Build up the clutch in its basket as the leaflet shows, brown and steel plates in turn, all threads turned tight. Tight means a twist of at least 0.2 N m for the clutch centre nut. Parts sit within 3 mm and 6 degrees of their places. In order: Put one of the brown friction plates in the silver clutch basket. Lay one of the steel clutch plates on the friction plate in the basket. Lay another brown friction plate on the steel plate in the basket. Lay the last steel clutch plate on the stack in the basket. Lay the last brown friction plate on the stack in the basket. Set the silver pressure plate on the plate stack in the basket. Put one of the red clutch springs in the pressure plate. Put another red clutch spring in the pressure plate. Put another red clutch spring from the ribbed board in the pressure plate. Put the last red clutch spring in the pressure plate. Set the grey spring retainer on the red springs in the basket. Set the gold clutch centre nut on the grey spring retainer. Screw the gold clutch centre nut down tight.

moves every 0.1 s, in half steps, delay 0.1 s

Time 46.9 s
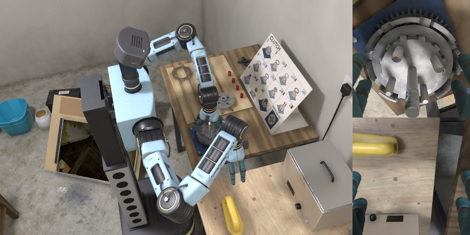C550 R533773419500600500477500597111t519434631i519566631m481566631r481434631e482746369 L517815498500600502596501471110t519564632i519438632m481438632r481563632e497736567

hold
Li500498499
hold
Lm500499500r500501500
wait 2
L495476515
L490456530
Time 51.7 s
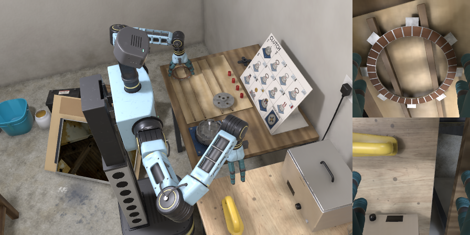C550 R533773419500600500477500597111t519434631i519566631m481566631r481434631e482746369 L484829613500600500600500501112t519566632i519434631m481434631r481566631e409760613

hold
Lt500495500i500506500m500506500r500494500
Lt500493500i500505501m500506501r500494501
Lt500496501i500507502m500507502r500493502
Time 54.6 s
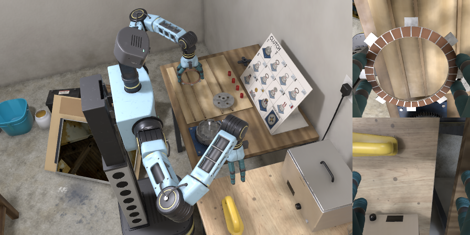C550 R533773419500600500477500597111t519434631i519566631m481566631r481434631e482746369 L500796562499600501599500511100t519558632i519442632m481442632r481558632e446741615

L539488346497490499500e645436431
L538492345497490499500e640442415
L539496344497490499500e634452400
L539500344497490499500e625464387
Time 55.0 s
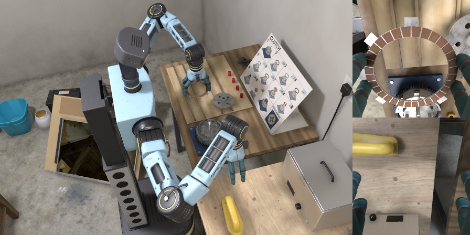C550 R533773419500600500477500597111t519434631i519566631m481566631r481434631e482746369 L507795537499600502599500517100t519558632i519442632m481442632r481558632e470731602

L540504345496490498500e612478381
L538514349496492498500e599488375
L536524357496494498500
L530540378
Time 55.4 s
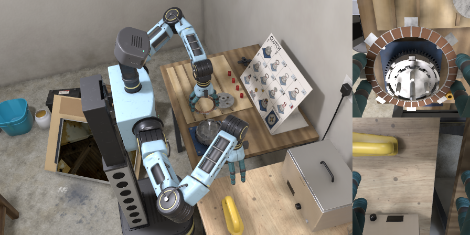C550 R533773419500600500477500597111t519434631i519566631m481566631r481434631e482746369 L514796512499600501598500522100t519558632i519442632m481442632r481558632e488728582

L523554401
L514560435497498499500
L507556462
L504540483
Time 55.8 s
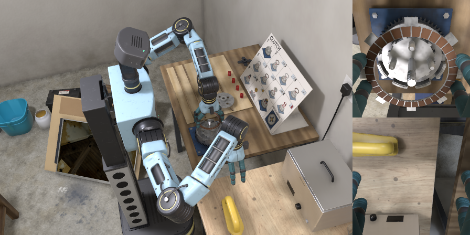C550 R533773419500600500477500597111t519434631i519566631m481566631r481434631e482746369 L517805498499600501597501523100t519558632i519442632m481442632r481558632e495732569

hold
hold
L498500501499500498500
hold
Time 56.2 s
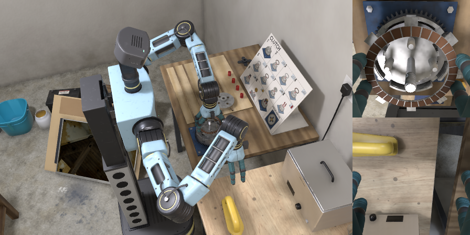C550 R533773419500600500477500597111t519434631i519566631m481566631r481434631e482746369 L518808497500600500597500523100t519558632i519442632m481442632r481558632e496733568

hold
hold
L497500502
hold
L495500503
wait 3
L498506501
L498514501500502500500
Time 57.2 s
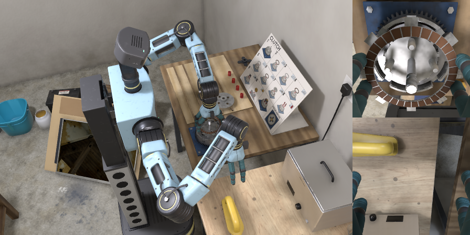C550 R533773419500600500477500597111t519434631i519566631m481566631r481434631e482746369 L517808498500600500597500523100t519558632i519442632m481442632r481558632e496733568

L498522501
L498526501
L498524501
L498520501
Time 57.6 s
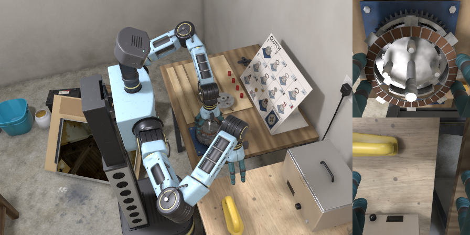C550 R533773419500600500477500597111t519434631i519566631m481566631r481434631e482746369 L518812498499600500597501522100t519558632i519442632m481442632r481558632e496735568

L497514502
L497510502t500497500i500506501m500507501r500493501
Lt500499500i500502500m500502500r500498500
Lt500501500i500499500m500499500r500501500
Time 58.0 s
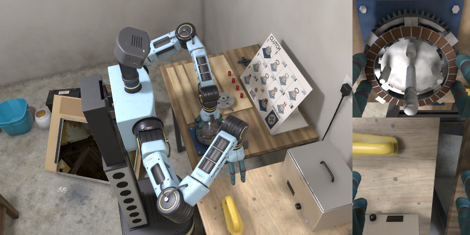C550 R533773419500600500477500597111t519434631i519566631m481566631r481434631e482746369 L517815498500600500597500522101t519558631i519442632m481442631r481558632e497736568

Lt500503500i500497500m500497500r500503500
Lt500505501i500495501m500495501r500505501
Lt500506500i500495500m500494500r500505500
Lr500504500
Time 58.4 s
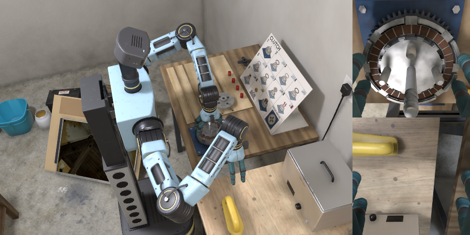C550 R533773419500600500477500597111t519434631i519566631m481566631r481434631e482746369 L517815498500600500597500522110t519563632i519437632m481437632r481563632e497736568

Li500498499
hold
hold
L502478511t500488500i500511500m500512500r500488500
L506458525i500512500
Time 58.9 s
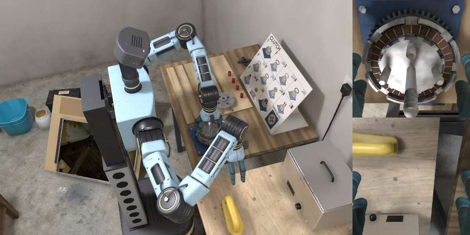C550 R533773419500600500477500597111t519434631i519566631m481566631r481434631e482746369 L517815498500600500597500522112t519565631i519435631m481435631r481565632e497736568

L518448555500494500500t500489500i500511500m500511500r500490499
L528452584500488500500t500490499i500510499m500510499r500491499
L539464612500480500500t500489499i500511499m500510499r500490499
L545478630500472500500t500489500i500511500m500511500r500489500
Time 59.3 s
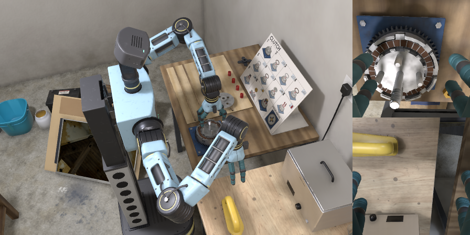C550 R533773419500600500477500597111t519434631i519566631m481566631r481434631e482746369 L521807507500600500597500526083t519549631i519450631m481450631r481551631e493733574

L548488637500468500500t500488500i500512500m500512500r500488500
L550498641502466499500t500487500i500513500m500512500r500488500e451504573
L549508639502466499500t500488500i500512500m500512500r500488500e455508561
L549518635502468499500t500488500i500512500m500512500r500488500
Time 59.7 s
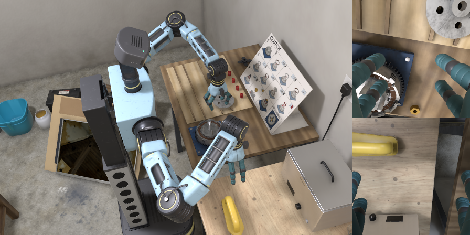C550 R533773419500600500477500597111t519434631i519566631m481566631r481434631e482746369 L531805532500600499589500545050t519532631i519466631m481465631r481536631e483734591

L542530620502474499500t500489500i500512500m500512500r500488500
L534542599502480499500t500495500i500507500m500510500r500489500
L523550568t500497500i500505500m500506500r500494500
L514550541m500502499r500498499
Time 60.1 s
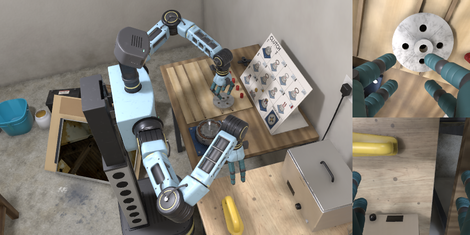C550 R533773419500600500477500597111t519434631i519566631m481566631r481434631e482746369 L537810549500600499583500556031t519523631i519475631m481476631r481524631e479737596

L505536520t500494499i500508498m500506498r500494498
Lt500498499i500503499m500503499r500497499
Lt500496498i500507498m500508498r500492498
Lt500502501i500498501m500499501r500501501
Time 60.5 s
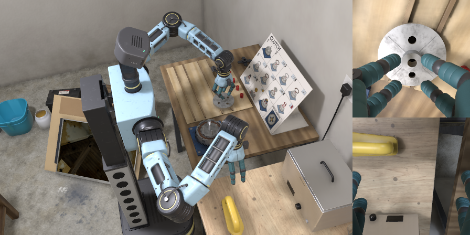C550 R533773419500600500477500597111t519434631i519566631m481566631r481434631e482746369 L538816552500600500582500557021t519518630i519481630m481482630r481519630e479740598

Li500498501
hold
L500506500
L500520500500498500500
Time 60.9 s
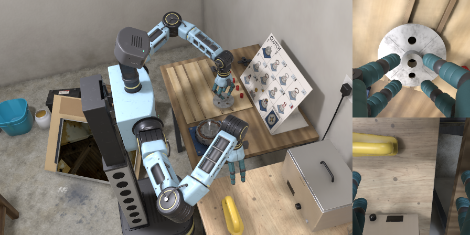C550 R533773419500600500477500597111t519434631i519566631m481566631r481434631e482746369 L538816552500600500582500557025t519521631i519480631m481480631r481520631e479740598

L500532500m500499500
L500538500
L498534501
L498528501
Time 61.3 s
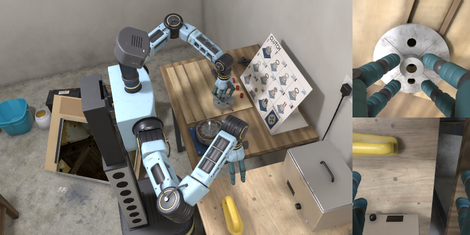C550 R533773419500600500477500597111t519434631i519566631m481566631r481434631e482746369 L538822552500600500582500557025t519521631i519480631m481479631r481521631e481742597

L498518501
L498510501
hold
hold
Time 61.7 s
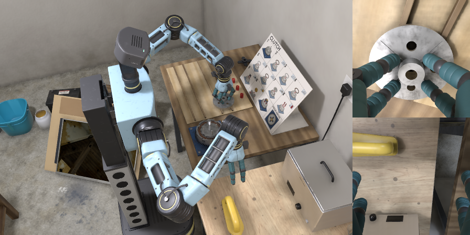C550 R533773419500600500477500597111t519434631i519566631m481566631r481434631e482746369 L539825552500600500582500557025t519521631i519480631m481479631r481521631e481744597

Lt500494500i500504500m500505500r500495500
hold
Lt500494500i500504500m500505500r500495500
Lt500494500i500504500m500505500r500495500
Lt500494500i500504500m500505500r500495500
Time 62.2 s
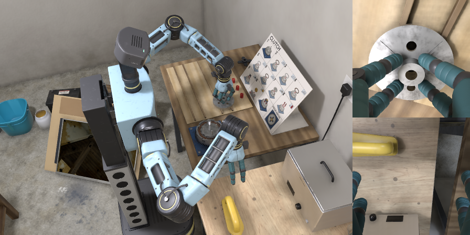C550 R533773419500600500477500597111t519434631i519566631m481566631r481434631e482746369 L539825552500600500582500557015t519514631i519483631m481484631r481516631e481744597

Lt500494499i500504500m500505500r500495500
Lt500494499i500504500m500505500r500495500
Lt500494500i500505500m500505500r500495500
Li500505500m500506500r500494500
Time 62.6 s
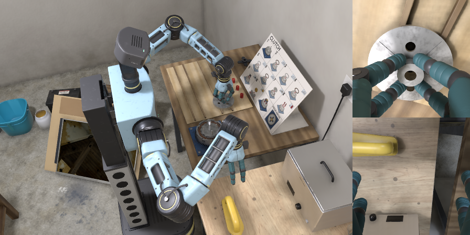C550 R533773419500600500477500597111t519434631i519566631m481566631r481434631e482746369 L539825552500600500582500557006t519509631i519487631m481488632r481511631e481744597

Li500506499m500507499r500494499
Li500506499m500508499r500494499
Li500507500
Li500507499
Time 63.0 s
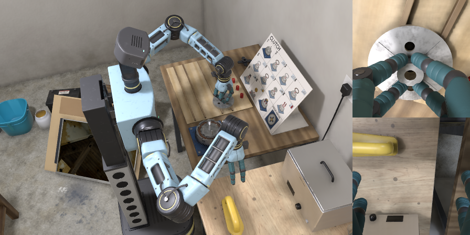C550 R533773419500600500477500597111t519434631i519566631m481566631r481434631e482746369 L539824552500600500582500557002t519507633i519489632m481490633r481509632e481744597

Lt499494497i500507497m500509496r500492497
Lt499492496i500509495m500511495r500489495
Lt499490495i500513493m500515493r500485493
Lt499489495i500515493m500517492r500483492
Li500515493
L497500502
hold
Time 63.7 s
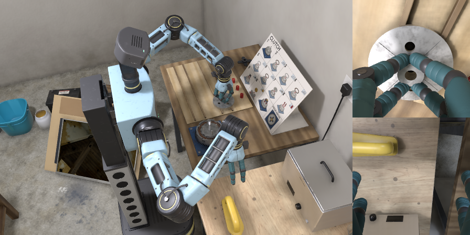C550 R533773419500600500477500597111t519434631i519566631m481566631r481434631e482746369 L539825552500600500582500557000t520505631i519491632m481492632r481507632e481744597

hold
L498484501
L497466499
L496440493500502500500
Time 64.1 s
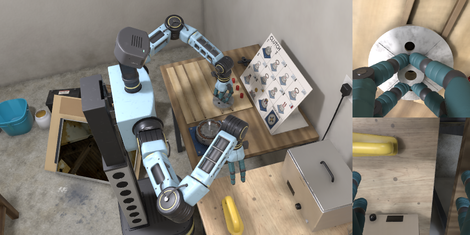C550 R533773419500600500477500597111t519434631i519566631m481566631r481434631e482746369 L539823552500600500582500557000t520505631i519491632m481492632r481507632e481743597

L490420485500504500500
L483400466500510500500e495454492
L475392445500516500500e499450484
L464396416500524500500e510450470
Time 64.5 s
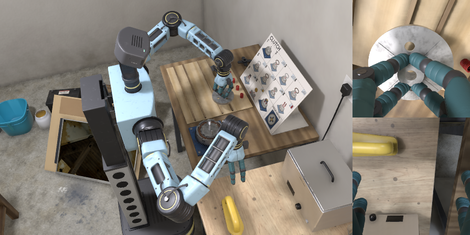C550 R533773419500600500477500597111t519434631i519566631m481566631r481434631e482746369 L537808547501600500584500554000t520505631i519491632m481492632r481507632e479736596

L455408394500528500500e520456460
L448428375501532502500e530460446
L445444362499532503500e537466435
L443462359498532501500e542472424
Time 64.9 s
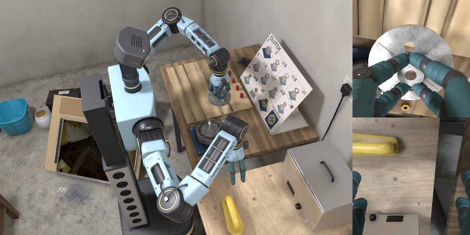C550 R533773419500600500477500597111t519434631i519566631m481566631r481434631e482746369 L529795528500600501592500539000t520504631i519491632m481492632r481507632e483729589

L444476361498528501500e542478420
L444486372498522501500e539484419
L451496387498516501500e534490422
L461504411498510501500
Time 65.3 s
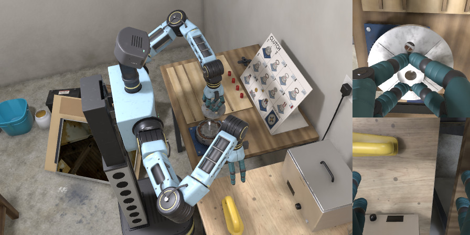C550 R533773419500600500477500597111t519434631i519566631m481566631r481434631e482746369 L521792506500600501597500526000t520504631i519491632m481492632r481507632e490725575

L471512435
L481512462
hold
hold
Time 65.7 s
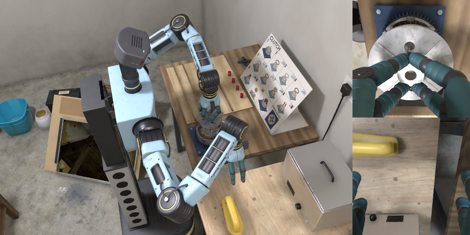C550 R533773419500600500477500597111t519434631i519566631m481566631r481434631e482746369 L518794498500600501597500523000t520504631i519491632m481492632r481507632e492725569

hold
hold
hold
L498498501497508499500
L498500501496514498500
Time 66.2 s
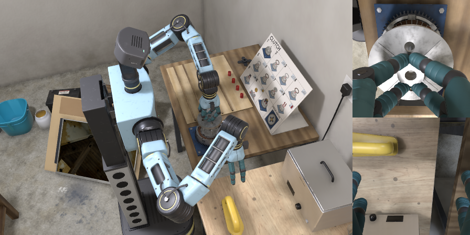C550 R533773419500600500477500597111t519434631i519566631m481566631r481434631e482746369 L518794498500600500597500522000t520504631i519491632m481492632r481507632e492726569

hold
L498502504497508499500
L498506504
L497512502
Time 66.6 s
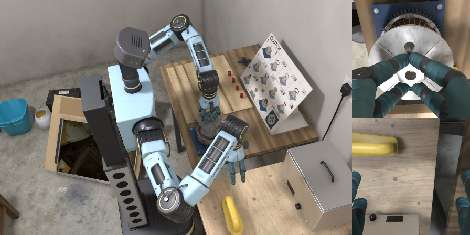C550 R533773419500600500477500597111t519434631i519566631m481566631r481434631e482746369 L518794498500600498599500517000t520504631i519491632m481492632r481507632e492726570

L497518502
L498524501
L498528501
L498532501
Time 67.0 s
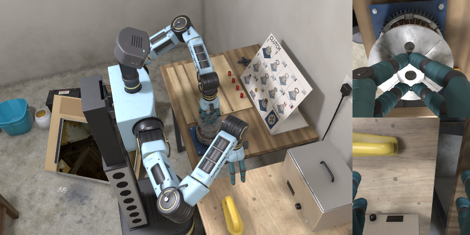C550 R533773419500600500477500597111t519434631i519566631m481566631r481434631e482746369 L518798498500600498599500517000t520504631i519491632m481492632r481507632e493728570

L497532502
L497528502
L496522500
L496520500
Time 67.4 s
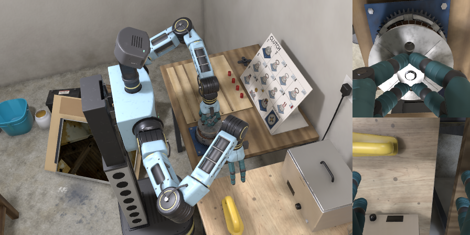C550 R533773419500600500477500597111t519434631i519566631m481566631r481434631e482746369 L518804498500600498599500517000t520504631i519491632m481492632r481507632e494730570

L497522502
L498526501
L498528501
L498528501
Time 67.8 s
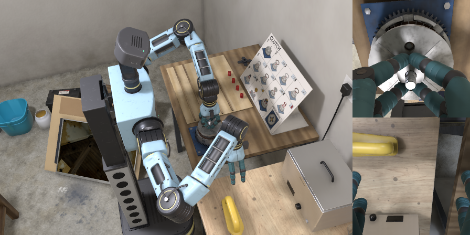C550 R533773419500600500477500597111t519434631i519566631m481566631r481434631e482746369 L518808498500600498599500516000t520504631i519491632m481492632r481507632e495732569

L497524502
L497520502
L497514502
L498508501r500485493
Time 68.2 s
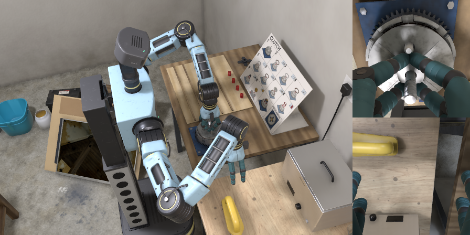C550 R533773419500600500477500597111t519434631i519566631m481566631r481434631e482746369 L518812498500600498599500517000t520504631i519491632m481492632r481507632e496734569

L498504501t499497497i500508495m500509495r500491495
Lt499508499i500498498m500497498r500504498
Lt499514500i500490500m500489499r500512499
Lt499514501i500489501m500487500r500513500
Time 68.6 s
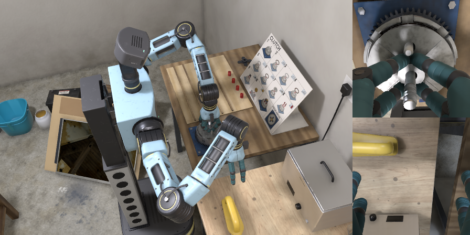C550 R533773419500600500477500597111t519434631i519566631m481566631r481434631e482746369 L518813498500600498599500517008t519512630i519488630m481489631r481511631e496734568

Lt499512501i500489501m500488500r500512500
Lt499505500i500495500m500494500r500505500
Lt500501500i500499500m500499500r500501500
Lt500498500r500499500
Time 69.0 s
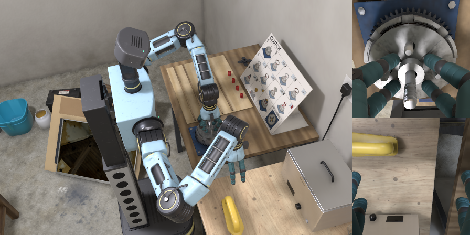C550 R533773419500600500477500597111t519434631i519566631m481566631r481434631e482746369 L518813498500600498599500517024t518520631i519480631m481480631r481520631e496734568

hold
Lm500501500
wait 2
L498472504t500503500i500497500m500497500r500503500
L501442506
L509408518500502500500
L521392534500504500500r500501500
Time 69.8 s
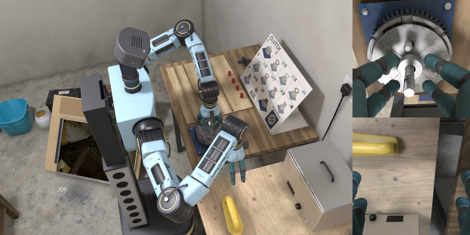C550 R533773419500600500477500597111t519434631i519566631m481566631r481434631e482746369 L518805499500600498599500516030t518523631i519477631m481477631r481523631e494731570

L545400564500508500500
L566422591502512499500
L584454613503516501500
L592480624503518501500
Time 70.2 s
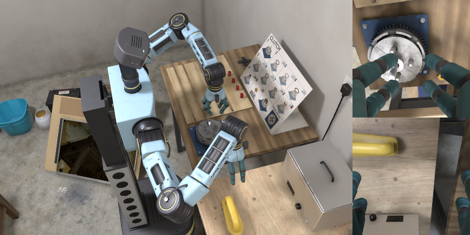C550 R533773419500600500477500597111t519434631i519566631m481566631r481434631e482746369 L528791511500600498599500510030t518523631i519477631m481477631r481523631e490728578

L595502629503520501500
L595514629502522499500e491524531
L594526628503522498500
L593540626503520498500
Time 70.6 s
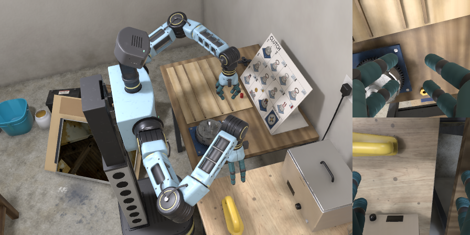C550 R533773419500600500477500597111t519434631i519566631m481566631r481434631e482746369 L542792529499600498600501500030t518523631i519477631m481477631r481523631e488732584

L588558622503518498500
L579578611503516498500
L563592590503512498500
L546598566502508496500
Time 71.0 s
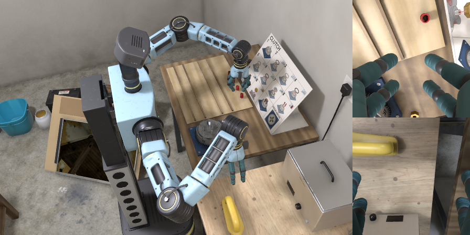C550 R533773419500600500477500597111t519434631i519566631m481566631r481434631e482747369 L558803550499600499599501489030t518523631i519477631m481477631r481523631e490741585

L525590541502506496500
L511576521
L504550510
hold
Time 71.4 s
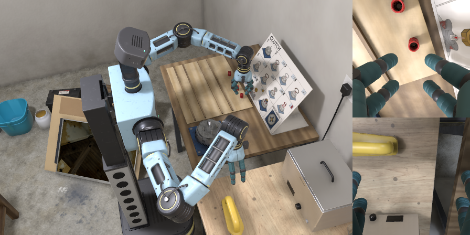C550 R533773419500600500477500597111t519434631i519566631m481566631r481434631e482747369 L562817555500600500599500486030t518523631i519477631m481477631r481523631e492747584

hold
hold
hold
L498514501500502500500
L498528501498506501500
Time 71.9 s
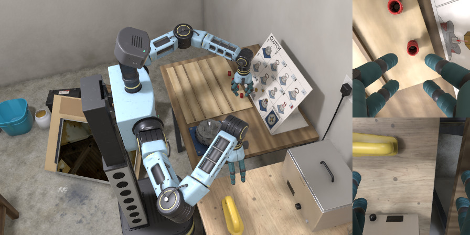C550 R533773419500600500477500597111t519434631i519566631m481566631r481434631e482746369 L562818555500600500599500486030t518523631i519477631m481477631r481523631e492748584

L499538503
L499540503t500494500i500507500m500506500r500494500
L498532501499502498500t500497499i500503499m500502499r500498499
L498524501t500496499i500506499m500506499r500495499
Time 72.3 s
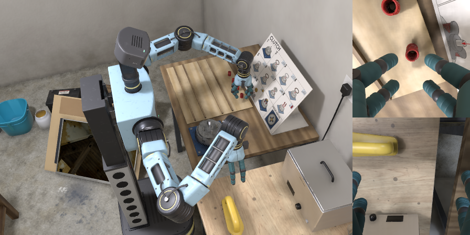C550 R533773419500600500477500597111t519434631i519566631m481566631r481434631e482746369 L562824556499600500599500484025t518520631i519480631m481479631r481521631e493751583

L497514502t500495500i500505500m500505500r500496500
Lt500496501m500504501
L498502501t500496501i500504501m500504501r500497501
Lt500498500i500501500m500504500r500496500
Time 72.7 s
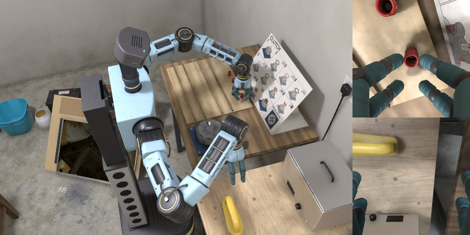C550 R533773419500600500477500597111t519434631i519566631m481566631r481434631e482747369 L562826556500600500599500483016t518516631i519484631m481484631r481517631e492752583

Lt500500499r500496501
Lt500496498i500506497m500504498r500496498
Lm500504498
Li500506498
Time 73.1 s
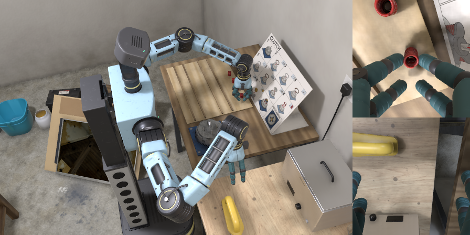C550 R533773419500600500477500597111t519434631i519566631m481566631r481434631e482746369 L562827555500600500599500483014t518515631i519485631m481487631r481513631e493752583

Lt500496499
hold
hold
L497484502
L496466500
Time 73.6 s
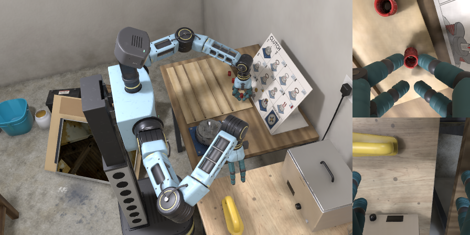C550 R533773419500600500477500597111t519434631i519566631m481566631r481434631e482746369 L562826556500600500599500483013t518514631i519485631m481490629r481511629e493752583

L492442495
L486422485
L473408465
L460402440
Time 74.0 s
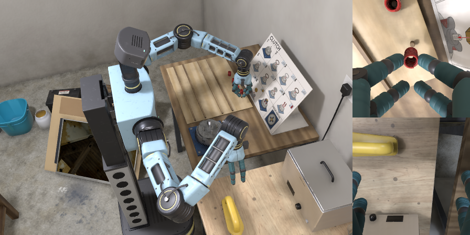C550 R533773419500600500477500597111t519434631i519566631m481566631r481434631e482747369 L561815553501600499599499483013t518514631i519485631m481490629r481511629e491747585

L444408414501498502500e494446494
L433420396e496446486
L423436383499496503500
L417450375
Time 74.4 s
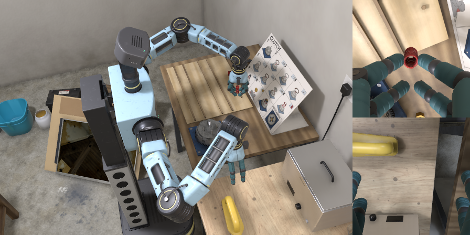C550 R533773419500600500477500597111t519434631i519566631m481566631r481434631e482746369 L551801537501600500599499485013t518514631i519485631m481490629r481511629e490738584

L415464371498496501500
L413472368
L412480366498496501500
L412486366
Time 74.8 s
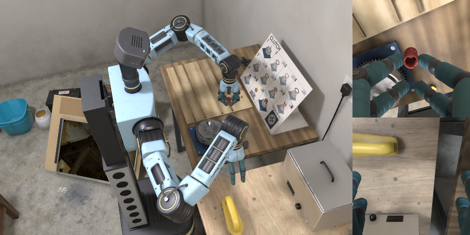C550 R533773419500600500477500597111t519434631i519566631m481566631r481434631e482746369 L538795515501600500599499487013t518514631i519485631m481490629r481511629e492732577

L413492368499496503500
L416498373
L426512388
L437528407
